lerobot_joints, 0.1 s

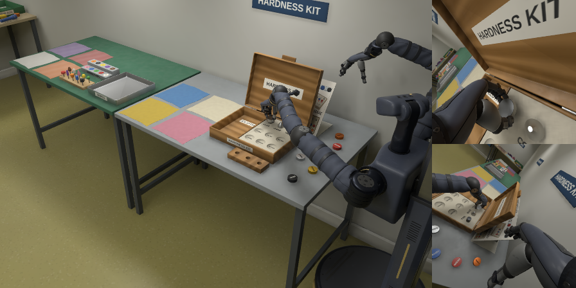R joints 5 146 37 93 -45 79 -147, 408 -229 360, 0 0 -100, 100 0 0, 96, tips 15 -12 123, 21 106 124, 4 106 125, -13 107 122, -28 104 102. L joints 103 -6 -88 30 88 -65 13, 731 -56 86, 0 0 -100, -91 42 0, 36, tips 15 -20 124, 24 -71 125, 5 -71 125, -10 -43 56, -22 -42 51. Torso joints 449. Base. Camera -400 1415 1123, 61 -58 -55, -69 -72 -1
{"right_j1.pos": 4.5, "right_j2.pos": 146.2, "right_j3.pos": 37.0, "right_j4.pos": 93.5, "right_j5.pos": -45.3, "right_j6.pos": 79.1, "right_j7.pos": -147.2, "right_grip.pos": 100, "right_thumb_x.pos": 14.9, "right_thumb_y.pos": -12.0, "right_thumb_z.pos": 123.1, "right_index_x.pos": 21.1, "right_index_y.pos": 105.6, "right_index_z.pos": 124.2, "right_middle_x.pos": 3.9, "right_middle_y.pos": 106.3, "right_middle_z.pos": 125.3, "right_ring_x.pos": -12.5, "right_ring_y.pos": 106.7, "right_ring_z.pos": 121.6, "right_little_x.pos": -28.2, "right_little_y.pos": 104.4, "right_little_z.pos": 102.2, "left_j1.pos": 102.5, "left_j2.pos": -6.1, "left_j3.pos": -88.4, "left_j4.pos": 30.4, "left_j5.pos": 88.1, "left_j6.pos": -64.7, "left_j7.pos": 13.3, "left_grip.pos": 37, "left_thumb_x.pos": 14.9, "left_thumb_y.pos": -20.1, "left_thumb_z.pos": 124.4, "left_index_x.pos": 23.6, "left_index_y.pos": -70.9, "left_index_z.pos": 125.2, "left_middle_x.pos": 5.4, "left_middle_y.pos": -70.6, "left_middle_z.pos": 125.3, "left_ring_x.pos": -9.8, "left_ring_y.pos": -42.9, "left_ring_z.pos": 55.8, "left_little_x.pos": -21.7, "left_little_y.pos": -41.5, "left_little_z.pos": 51.0, "t1.pos": 449.1, "forward.pos": 0.0, "left.pos": 0.0, "turn_left.pos": 0.0}

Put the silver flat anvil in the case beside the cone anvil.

{"right_j1.pos": 4.6, "right_j2.pos": 146.2, "right_j3.pos": 37.0, "right_j4.pos": 93.5, "right_j5.pos": -45.3, "right_j6.pos": 79.2, "right_j7.pos": -147.1, "right_grip.pos": 100, "right_thumb_x.pos": 14.9, "right_thumb_y.pos": -12.0, "right_thumb_z.pos": 123.1, "right_index_x.pos": 21.1, "right_index_y.pos": 105.6, "right_index_z.pos": 124.3, "right_middle_x.pos": 3.9, "right_middle_y.pos": 106.3, "right_middle_z.pos": 125.3, "right_ring_x.pos": -12.6, "right_ring_y.pos": 106.7, "right_ring_z.pos": 121.6, "right_little_x.pos": -28.2, "right_little_y.pos": 104.3, "right_little_z.pos": 102.2, "left_j1.pos": 102.1, "left_j2.pos": -5.7, "left_j3.pos": -88.6, "left_j4.pos": 31.4, "left_j5.pos": 87.7, "left_j6.pos": -64.2, "left_j7.pos": 13.9, "left_grip.pos": 22, "left_thumb_x.pos": 16.9, "left_thumb_y.pos": -46.0, "left_thumb_z.pos": 117.4, "left_index_x.pos": 22.8, "left_index_y.pos": -58.3, "left_index_z.pos": 122.3, "left_middle_x.pos": 5.3, "left_middle_y.pos": -57.0, "left_middle_z.pos": 120.5, "left_ring_x.pos": -9.9, "left_ring_y.pos": -43.1, "left_ring_z.pos": 55.5, "left_little_x.pos": -21.2, "left_little_y.pos": -41.3, "left_little_z.pos": 51.4, "t1.pos": 449.2, "forward.pos": -0.2, "left.pos": 0.0, "turn_left.pos": 0.0}
